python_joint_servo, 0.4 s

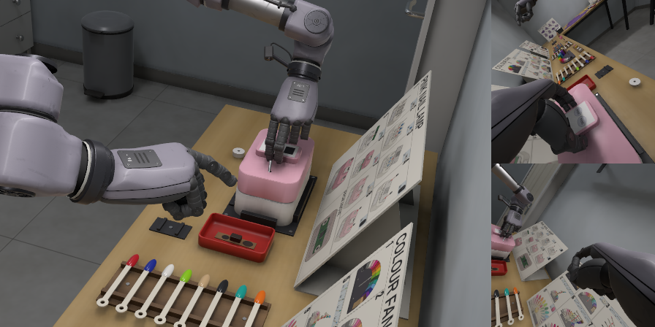R joints -34 23 127 66 -38 -53, 329 -200 292, 35 33 -88, 64 60 48, 0, tips 32 78 95, 26 110 122, 5 41 64, -11 37 59, -27 36 54. L joints -3 17 82 55 -83 -97, 328 292 117, -1 0 -100, -2 100 0, 54, tips 15 -12 124, 24 -81 125, 5 -81 125, -12 -43 56, -28 -41 51. Torso joints 700. Base. Camera 540 -787 759, -21 82 -53, 95 30 10
right.servo_j([-0.588, 0.408, 2.214, 1.149, -0.659, -0.922])
right.gripper.move(0.000)
right.move_thumb(0.032, 0.078, 0.095)
right.move_index(0.026, 0.110, 0.122)
right.move_middle(0.005, 0.041, 0.064)
right.move_ring(-0.011, 0.037, 0.059)
right.move_little(-0.027, 0.036, 0.054)
left.servo_j([-0.052, 0.304, 1.437, 0.961, -1.448, -1.691])
left.gripper.move(0.054)
left.move_thumb(0.015, -0.012, 0.124)
left.move_index(0.024, -0.081, 0.125)
left.move_middle(0.005, -0.081, 0.125)
left.move_ring(-0.012, -0.043, 0.056)
left.move_little(-0.028, -0.041, 0.051)
torso.move(0.700)
base.move(0.000, 0.000, 0.000)

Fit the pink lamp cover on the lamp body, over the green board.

right.servo_j([-0.589, 0.409, 2.215, 1.149, -0.658, -0.921])
right.move_thumb(0.032, 0.079, 0.095)
right.move_index(0.027, 0.110, 0.122)
right.move_ring(-0.011, 0.037, 0.058)
left.servo_j([-0.052, 0.301, 1.434, 0.954, -1.445, -1.692])
left.gripper.move(0.070)
left.move_thumb(0.015, -0.007, 0.125)
left.move_index(0.025, -0.091, 0.125)
left.move_middle(0.005, -0.093, 0.125)
left.move_ring(-0.012, -0.040, 0.064)
left.move_little(-0.027, -0.038, 0.059)
